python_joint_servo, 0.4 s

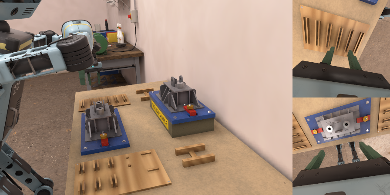R joints 119 16 -81 110 -80 97 -84, 374 -7 259, -1 1 -100, -1 -100 -1, 110. L joints 126 72 -113 114 91 -79 -49, 427 381 130, 0 -1 -100, -100 -1 0, 43. Torso joints 447. Base. Camera 413 -1138 536, 20 92 -33, 97 -24 -7
right.servo_j([2.069, 0.276, -1.410, 1.923, -1.389, 1.700, -1.461])
right.gripper.move(0.110)
left.servo_j([2.195, 1.249, -1.977, 1.984, 1.580, -1.380, -0.847])
left.gripper.move(0.043)
torso.move(0.447)
base.move(0.000, 0.000, 0.000)

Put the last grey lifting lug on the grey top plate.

finish()
